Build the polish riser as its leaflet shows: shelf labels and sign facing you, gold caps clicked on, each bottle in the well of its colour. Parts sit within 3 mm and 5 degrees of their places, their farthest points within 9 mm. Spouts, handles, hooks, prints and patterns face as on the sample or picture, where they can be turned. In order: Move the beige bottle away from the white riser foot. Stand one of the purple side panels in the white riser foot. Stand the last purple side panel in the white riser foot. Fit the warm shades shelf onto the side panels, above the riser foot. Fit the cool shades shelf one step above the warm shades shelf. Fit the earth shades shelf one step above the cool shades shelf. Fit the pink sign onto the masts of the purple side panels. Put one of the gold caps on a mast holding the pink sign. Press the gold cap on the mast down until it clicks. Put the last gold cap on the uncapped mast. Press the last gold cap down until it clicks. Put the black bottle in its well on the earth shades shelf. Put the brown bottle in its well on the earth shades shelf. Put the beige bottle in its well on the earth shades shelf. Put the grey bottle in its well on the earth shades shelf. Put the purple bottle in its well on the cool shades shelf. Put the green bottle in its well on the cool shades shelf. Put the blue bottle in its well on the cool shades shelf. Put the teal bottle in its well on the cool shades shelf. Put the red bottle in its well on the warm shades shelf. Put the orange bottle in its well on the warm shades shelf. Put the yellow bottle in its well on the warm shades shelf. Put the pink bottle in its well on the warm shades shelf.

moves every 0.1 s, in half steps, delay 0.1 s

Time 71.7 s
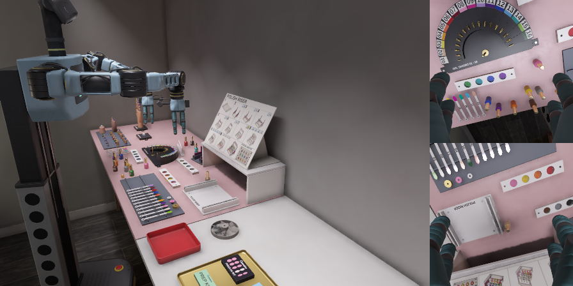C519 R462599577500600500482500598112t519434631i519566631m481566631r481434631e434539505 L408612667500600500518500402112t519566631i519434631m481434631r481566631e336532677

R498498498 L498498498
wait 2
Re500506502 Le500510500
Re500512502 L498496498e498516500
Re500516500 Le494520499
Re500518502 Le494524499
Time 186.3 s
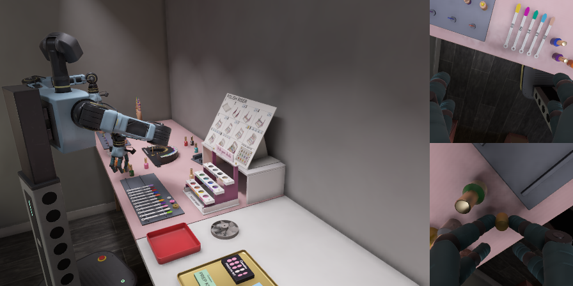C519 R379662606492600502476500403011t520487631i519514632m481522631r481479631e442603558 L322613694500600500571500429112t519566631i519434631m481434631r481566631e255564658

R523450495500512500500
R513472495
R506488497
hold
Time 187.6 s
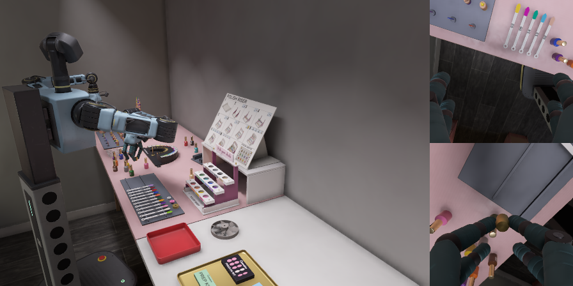C519 R401644603492600504454500411011t517488632i519515632m481522631r481479631e453592540 L322612694500600500571500429112t519566631i519434631m481434631r481566631e255563658

R667450470498534498500
R669452472498536498500e504458414
R669452472500536498500e499462427
R669454470500536498500e497466441
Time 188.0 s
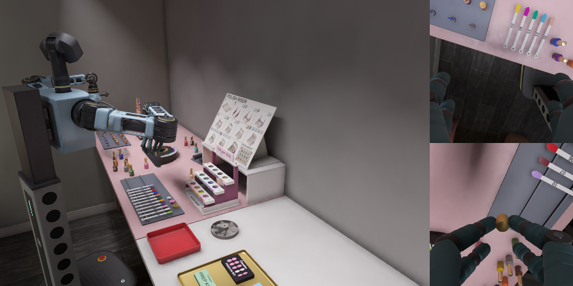C519 R428636599493600505438499422011t517488632i519515632m481522631r481479631e455585523 L322612694500600500571500429112t519566631i519434631m481434631r481566631e255563658

R669454470500536498500
R669454470498536500500
R669452470500538500500
R669454470500538498500
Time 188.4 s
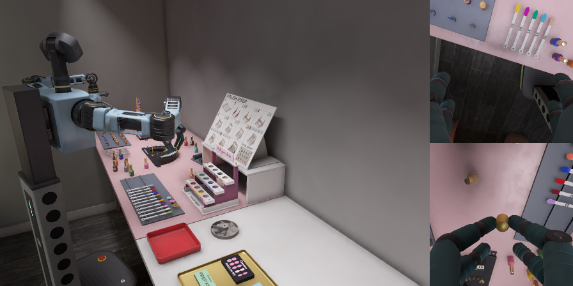C519 R455628594494600506423499436011t517488632i519515632m481522631r481479631e455580514 L322612694500600500571500429112t519566631i519434631m481434631r481566631e255563658

R667456470500540498500
R663462471498542498500
R652470474498542498500
R623484479498538498500
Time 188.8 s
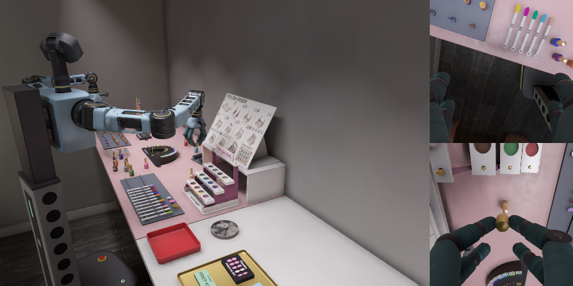C519 R483621590495600508411499454011t517488632i519515632m481522631r481479631e455577516 L322612694500600500571500429112t519566631i519434631m481434631r481566631e255563658

R591496483498530496500
R552502490498520496500
hold
hold
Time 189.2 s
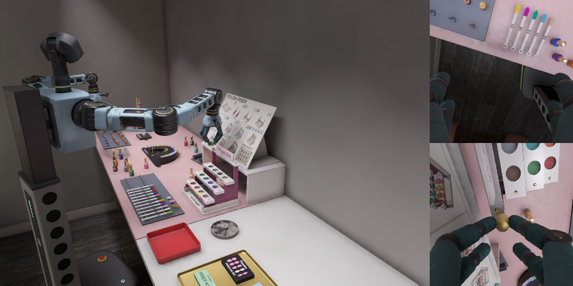C519 R500620587496600508404499471011t517488632i519515632m481522631r481479631e456576522 L322612694500600500571500429112t519566631i519434631m481434631r481566631e255563658

R500500498500502498500
R500500498
hold
R498502498
R498508498500500498500
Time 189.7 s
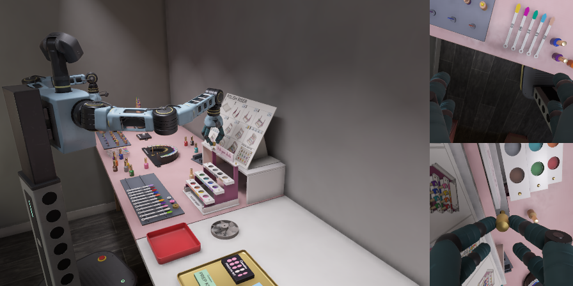C519 R501620587498600508404500473011t517488632i519515632m481522631r481479631e456576522 L322612694500600500571500429112t519566631i519434631m481434631r481566631e255563658

R498512498
R498516498
R498518498
R498518498
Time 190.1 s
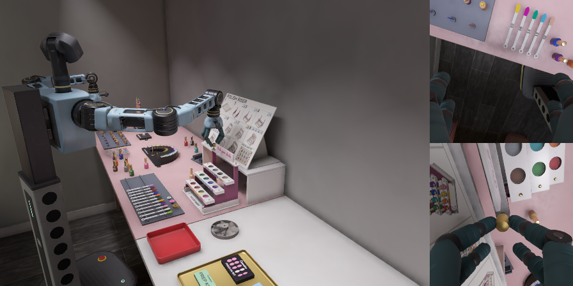C519 R501621587498600508404500473011t517488632i519515632m481522631r481479631e456577522 L322612694500600500571500429112t519566631i519434631m481434631r481566631e255563658

R498516498
hold
hold
hold
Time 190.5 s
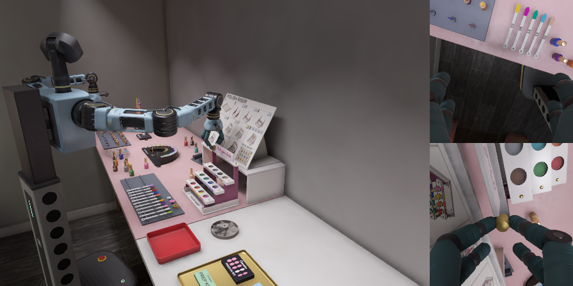C519 R501624587498600508404500473011t517488632i519515632m481522631r481479631e456578521 L322612694500600500571500429112t519566631i519434631m481434631r481566631e255563658

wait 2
Rt501500500i500499500
Rt500499500i500499500
Rt500498500i500502500m500502500r500498500
Rt500496500i500504500m500504500r500496500
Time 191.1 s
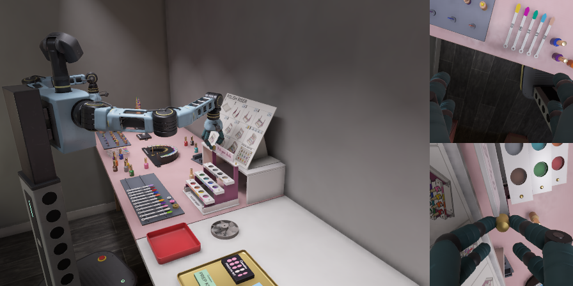C519 R501624587498600508404501473013t517487632i519516632m481522631r481479631e456578521 L322612694500600500571500429112t519566631i519434631m481434631r481566631e255563658

Rm500501500r500499500
Rt500494500i500504500m500497500r500503500
Rt501496499i500502499m500495500r500505500
hold
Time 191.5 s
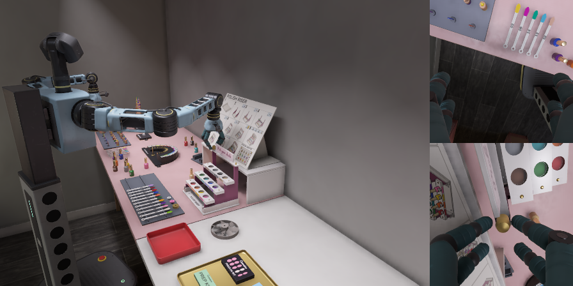C519 R501624587498600508404500473022t517482632i519520632m481522631r481478631e456578521 L322612694500600500571500429112t519566631i519434631m481434631r481566631e255563658

R498494498i500500499m500498500r500502500
R496484500502500500500
R496474500
R496470500
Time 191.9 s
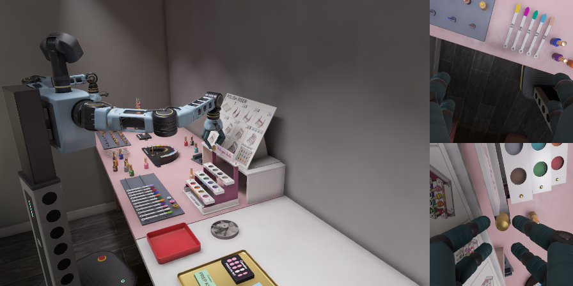C519 R501623587498600508404501473024t518480631i519520631m481519631r481481631e456578521 L322612694500600500571500429112t519566631i519434631m481434631r481566631e255563658

R496472498
R496482498500500502500
hold
hold
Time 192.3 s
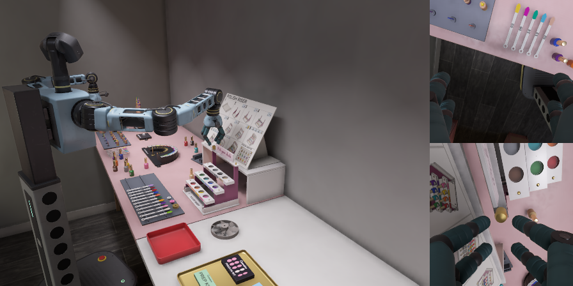C519 R500619587498600508404500473024t518480631i519520631m481519631r481481631e456576521 L322612694500600500571500429112t519566631i519434631m481434631r481566631e255563658

hold
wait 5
Rt500504500i500495500m500496500r500505500
hold
Rt500504500i500495500m500496500
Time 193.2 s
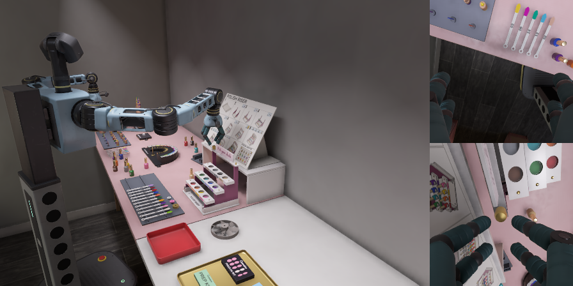C519 R500619587497600508404500473020t518482631i519518631m481518631r481483631e456576521 L322612694500600500571500429112t519566631i519434631m481434631r481566631e255563658

R498500500t500504500i500495500m500496500r500505500
Rt500504500i500495500m500496500r500505500
Rt500504500i500495500m500496500
Rt500504500i500495500m500496500r500505500
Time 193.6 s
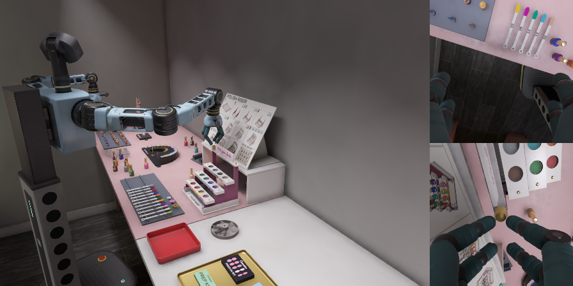C519 R500619587497600508404500473009t518487631i519512631m481513631r481488631e456576522 L322612694500600500571500429112t519566631i519434631m481434631r481566631e255563658

Rt500504500i500495500m500496500r500505500
Rt500504500i500495500m500496500r500505500
Rt500505500i500495500m500496500r500505500
Rt500505500m500496500r500503500
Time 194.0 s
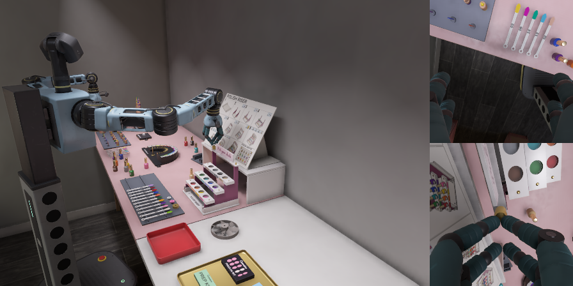C519 R500619587497600508404500473000t518492631i519507631m481509631r481493631e456576522 L322612694500600500571500429112t519566631i519434631m481434631r481566631e255563658

R498500498t500502500i500499500m500497500r500501500
R498502498t500504498i500493497m500494498r500506497
R498504498i500492497r500507497
R498506498
R498508498
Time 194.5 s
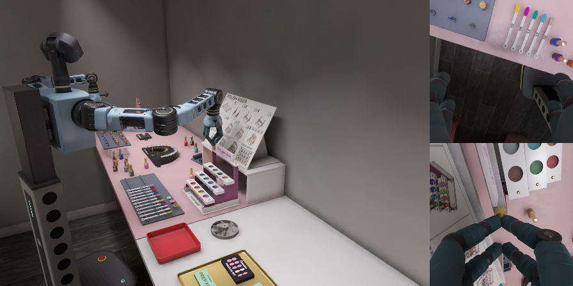C519 R500620587497600508404500473000t518494631i519506632m481507631r481495631e456576522 L322612694500600500571500429112t519566631i519434631m481434631r481566631e255563658

R498512498
R498516498t500511495i500483491m500484492r500516492
R498522498t500525484i500463471m500464473r500536472
R498526498t500536471i500452446m500453449r500547448
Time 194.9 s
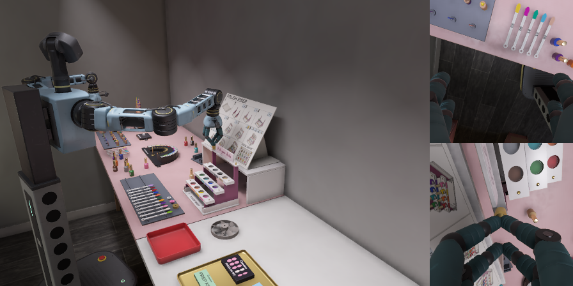C519 R500620587498600508404500473000t518494631i519505632m481507631r481495631e456577521 L322612694500600500571500429112t519566631i519434631m481434631r481566631e255563658

R500530498t500537468i500452441m500453444r500547443
R502530498t500535470
Rt500534472
R502526496i500451441
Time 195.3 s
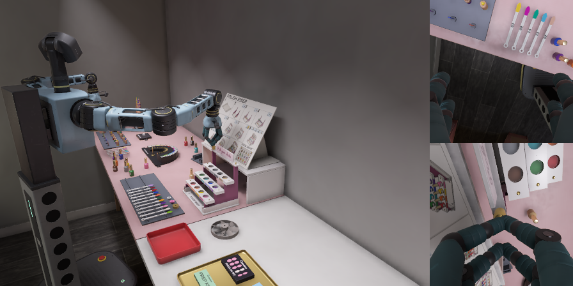C519 R499621587499600508404501473000t518498626i519505631m481506631r481497630e456577522 L321613694500600500571500429112t519566631i519434631m481434631r481566631e255564658

R502522496
R502512496
R502504496
R503498494
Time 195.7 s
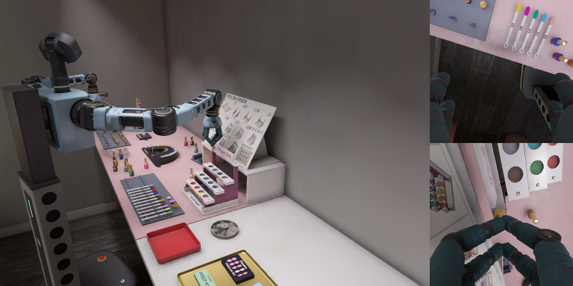C519 R499621587498600507404500473000t518498627i519505631m481506631r481497630e456577522 L321613694500600500571500429112t519566631i519434631m481434631r481566631e255564658

R502494496t501532474
R500494496
hold
hold
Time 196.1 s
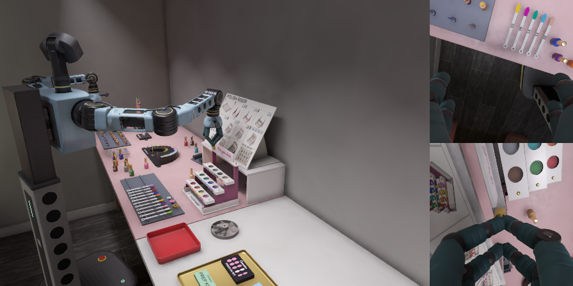C519 R500620587497600508404500473000t519498627i519505632m481506631r481497630e456577522 L322612694500600500571500429112t519566631i519434631m481434631r481566631e255564658

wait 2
Rt500529477i500454448m500455452r500543451
R500500500t500512492i500471476m500472478r500526478
R500502500t500489502i500503496m500503497r500494497
R500506500t500480504i500517500m500517501r500480501
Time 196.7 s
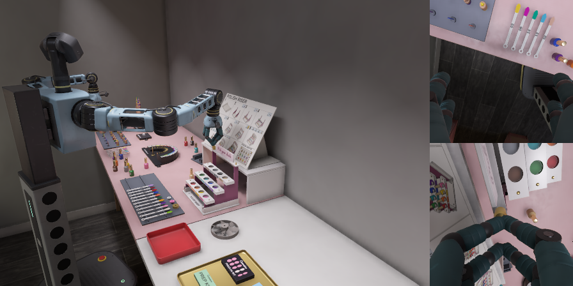C519 R500620587497600508404500473000t519497627i519506631m481506630r481496630e456577521 L322612694500600500571500429112t519566631i519434631m481434631r481566631e255563658

R498510498t500482503i500518501
R498512498i500514502m500514502
R498516498
R498520498m500502500r500498500
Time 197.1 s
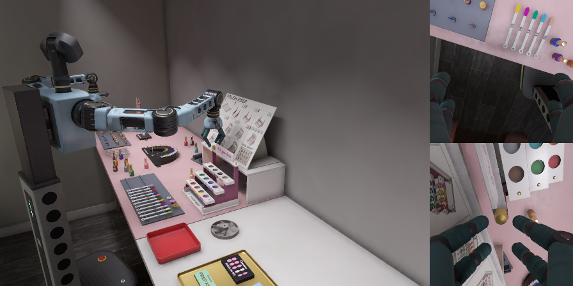C519 R500622587497600508404500473027t519478631i519521631m481522631r481479631e456577521 L322612694500600500571500429112t519566631i519434631m481434631r481566631e255563658

hold
Rt500501500
R500502498i500499500m500499500r500501500
hold
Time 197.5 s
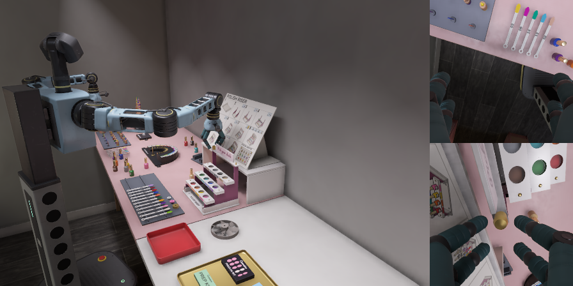C519 R500624587497600508404500473028t519478631i519522631m481522631r481478631e456578521 L322612694500600500571500429112t519566631i519434631m481434631r481566631e255563658

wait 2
Rt500505501i500497501
hold
Rt500505501i500497501
Rt500506500i500496500
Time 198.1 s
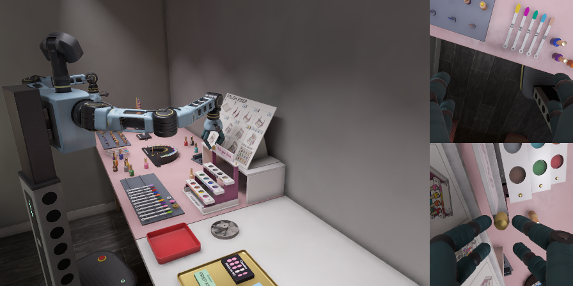C519 R500624587497600508404500473021t519482631i519519632m481522631r481479631e456578521 L322612694500600500571500429112t519566631i519434631m481434631r481566631e255563658

Ri500495499
Ri500495499
Rt499504499i500496499
Rt499505498i500495499
Rt499506498
Rt499507497i500495499
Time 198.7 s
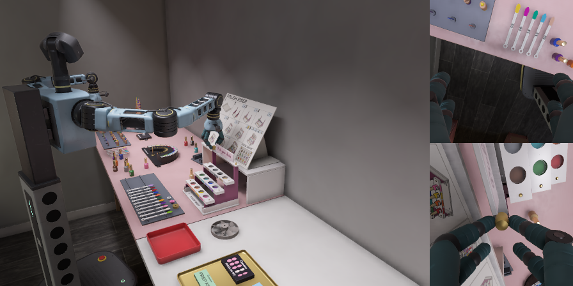C519 R500624587497600508404500473012t518487631i519515632m481522631r481479631e456578521 L322612694500600500571500429112t519566631i519434631m481434631r481566631e255563658

Rt500507497i500494499
Ri500494498
Rt502506497i500493498
hold
hold
R498496496
R498494496
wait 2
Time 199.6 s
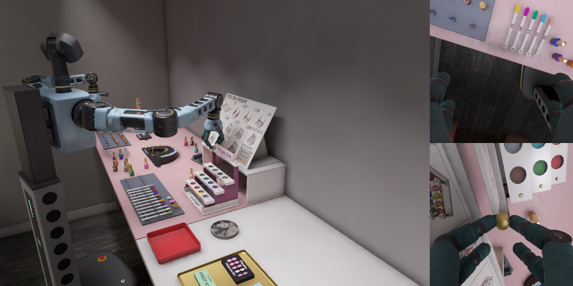C519 R500624587497600508404500473011t520488631i519515632m481522631r481479631e456578521 L322612694500600500571500429112t519566631i519434631m481434631r481566631e255563658

R498500496
R498502496
R498504496
hold
R498502498
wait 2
Rt499500501i500499500
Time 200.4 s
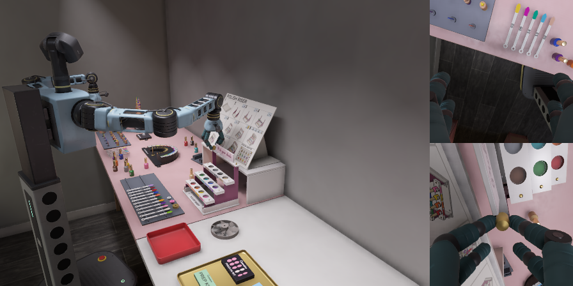C519 R500624587497600508404500473012t519487631i519515632m481522631r481479631e456578521 L322612694500600500571500429112t519566631i519434631m481434631r481566631e255563658

Rt500499500i500499500
Rt500498500i500502500m500502500r500498500
Rt500497499i500504500m500505500r500495500
Rt500497500i500505500m500502500r500498500
Rt500496500i500505500m500498500r500502500
Rt500495500i500504499r500503500
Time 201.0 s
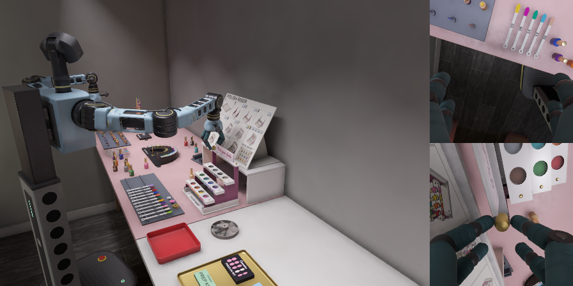C519 R500625587497600508404500473019t519484630i519519632m481525631r481476631e456578521 L322612694500600500571500429112t519566631i519434631m481434631r481566631e255563658

Rt500496500
R498490498
R498474498t499498501
R491464505502504500500
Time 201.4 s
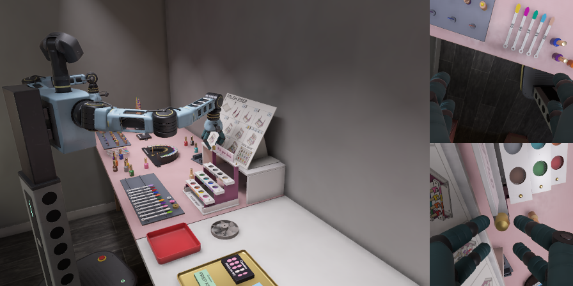C519 R500624587497600508404500473026t519480631i519522631m481522631r481479631e456578521 L322612694500600500571500429112t519566631i519434631m481434631r481566631e255563658

R482464518506510501500
R468470549510520501500
R457472589516532502500e504490537
R448470629520542502500
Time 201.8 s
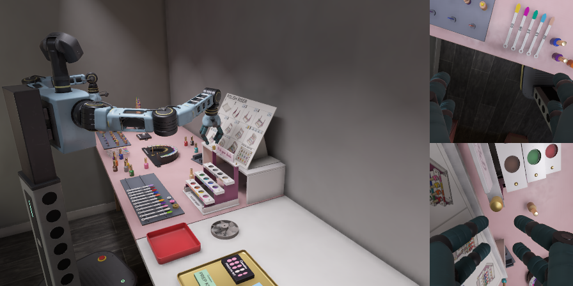C519 R497619591498599512402500479028t518478631i519522631m481522631r481479631e456577521 L322612694500600500571500429112t519566631i519434631m481434631r481566631e255563658

R441464652522550503500
R439460656524550501500
R440458644524548499500
R450462617520540498500
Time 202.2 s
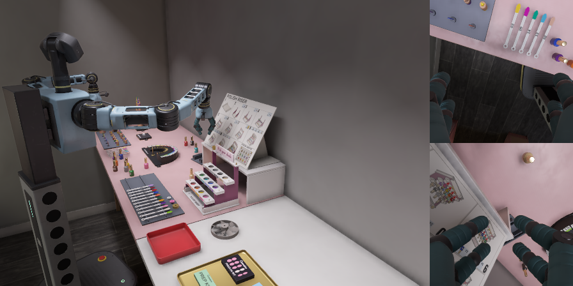C519 R489613615502597523400500506028t518478631i519522631m481522631r481479631e456575532 L322613695500600500571500429112t519566631i519434631m481434631r481566631e255564658

R466472583516530498500
R482482550510520499500
R493490523
hold
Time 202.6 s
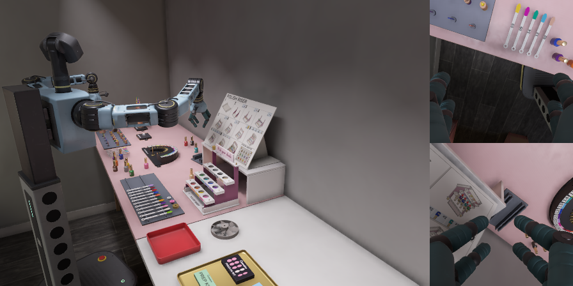C519 R483609629507595530403500522028t518478631i519522631m481522631r481479631e455574541 L322612694500600500571500429112t519566631i519434631m481434631r481566631e255563658

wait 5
R500500496
hold
hold
hold
hold
B505504502
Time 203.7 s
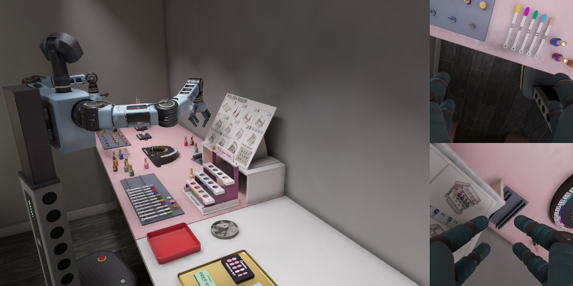C519 R483609630507595531403500523028t518478631i519522631m481522631r481479631e455574542 L322612694500600500571500429112t519566631i519434631m481434631r481566631e255563658

B513511505
B522518509
R499502510500500500500 B530525512
B537532516
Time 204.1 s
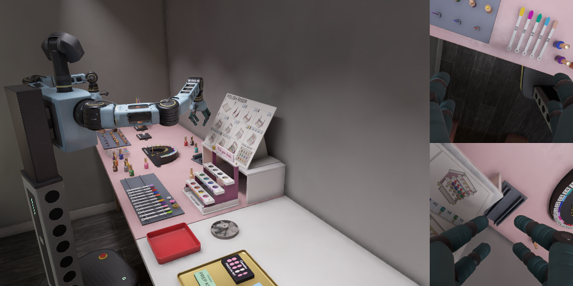C519 R483609637507595531402500522028t518478631i519522631m481522631r481479631e456574550 L321612699500600500572500430112t519566631i519434631m481434631r481566631e254564663

B543537518
B547541520
B550543521
B551544521
